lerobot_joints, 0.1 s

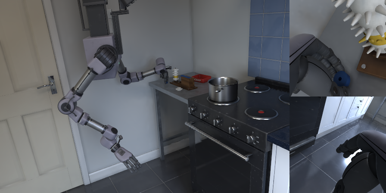R joints -52 6 103 113 24 -65, 116 -286 597, 31 9 -95, 66 -74 15, 96, tips 15 -12 123, 26 105 124, 5 106 125, -16 106 122, -40 102 103. L joints 3 32 103 -3 -97 74, 433 533 867, 0 0 -100, -28 -96 0, 25, tips 16 -23 125, 22 -64 126, 5 -62 126, -12 -43 55, -28 -40 51. Torso joints 437. Camera 246 -1554 1476, -1 94 -33, 99 -3 -10
{"right_j1.pos": -51.6, "right_j2.pos": 6.0, "right_j3.pos": 103.3, "right_j4.pos": 113.0, "right_j5.pos": 24.4, "right_j6.pos": -64.7, "right_grip.pos": 100, "right_thumb_x.pos": 15.0, "right_thumb_y.pos": -12.1, "right_thumb_z.pos": 123.1, "right_index_x.pos": 25.9, "right_index_y.pos": 105.4, "right_index_z.pos": 124.4, "right_middle_x.pos": 5.0, "right_middle_y.pos": 106.3, "right_middle_z.pos": 125.3, "right_ring_x.pos": -16.1, "right_ring_y.pos": 106.2, "right_ring_z.pos": 121.7, "right_little_x.pos": -39.7, "right_little_y.pos": 102.0, "right_little_z.pos": 103.2, "left_j1.pos": 3.5, "left_j2.pos": 32.5, "left_j3.pos": 103.4, "left_j4.pos": -3.3, "left_j5.pos": -96.6, "left_j6.pos": 74.3, "left_grip.pos": 26, "left_thumb_x.pos": 15.6, "left_thumb_y.pos": -23.1, "left_thumb_z.pos": 124.8, "left_index_x.pos": 22.0, "left_index_y.pos": -64.5, "left_index_z.pos": 125.9, "left_middle_x.pos": 5.0, "left_middle_y.pos": -62.5, "left_middle_z.pos": 125.5, "left_ring_x.pos": -11.8, "left_ring_y.pos": -43.1, "left_ring_z.pos": 55.4, "left_little_x.pos": -27.8, "left_little_y.pos": -40.5, "left_little_z.pos": 50.7, "t1.pos": 437.2}

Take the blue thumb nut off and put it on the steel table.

{"right_j1.pos": -51.6, "right_j2.pos": 6.0, "right_j3.pos": 103.3, "right_j4.pos": 113.0, "right_j5.pos": 24.4, "right_j6.pos": -64.7, "right_grip.pos": 100, "right_thumb_x.pos": 15.0, "right_thumb_y.pos": -12.0, "right_thumb_z.pos": 123.1, "right_index_x.pos": 25.9, "right_index_y.pos": 105.4, "right_index_z.pos": 124.4, "right_middle_x.pos": 5.0, "right_middle_y.pos": 106.3, "right_middle_z.pos": 125.3, "right_ring_x.pos": -16.1, "right_ring_y.pos": 106.2, "right_ring_z.pos": 121.8, "right_little_x.pos": -39.7, "right_little_y.pos": 102.0, "right_little_z.pos": 103.2, "left_j1.pos": 3.8, "left_j2.pos": 32.8, "left_j3.pos": 103.9, "left_j4.pos": -3.0, "left_j5.pos": -97.3, "left_j6.pos": 74.1, "left_grip.pos": 34, "left_thumb_x.pos": 15.6, "left_thumb_y.pos": -19.1, "left_thumb_z.pos": 124.8, "left_index_x.pos": 22.5, "left_index_y.pos": -70.0, "left_index_z.pos": 125.8, "left_middle_x.pos": 5.0, "left_middle_y.pos": -67.9, "left_middle_z.pos": 125.6, "left_ring_x.pos": -11.7, "left_ring_y.pos": -42.6, "left_ring_z.pos": 56.9, "left_little_x.pos": -27.7, "left_little_y.pos": -40.0, "left_little_z.pos": 51.6, "t1.pos": 437.3}
